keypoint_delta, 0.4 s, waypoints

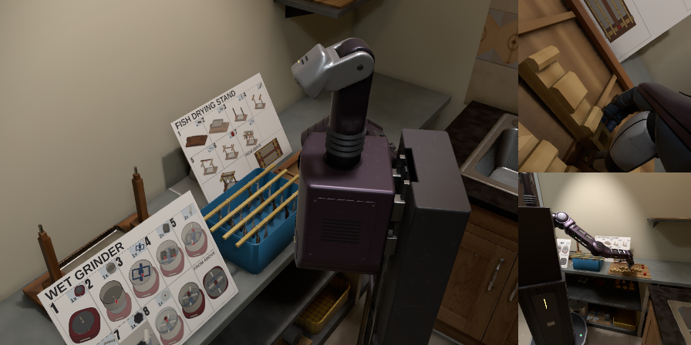R 283 1045 1455, 15 97 19, -79 0 61, 28, tips 13 19 104, 20 60 105, 5 60 105, -9 34 55, -18 33 50. Base. Camera 1079, 0 60 80, 100 -1 0

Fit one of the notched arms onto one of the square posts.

R500500500485500512515500488t500503500i500495500m500495500r500500499l500500500 B500500500
